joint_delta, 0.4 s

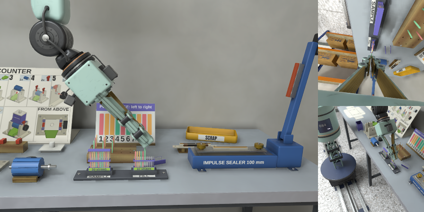R joints -37 54 126 38 -43 0, 730 354 109, 67 -1 -74, 0 100 -1, 3. Torso joints 259. Camera 698 -339 332, 10 98 -19, 100 -9 3

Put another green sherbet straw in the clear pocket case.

R499523496488479519507
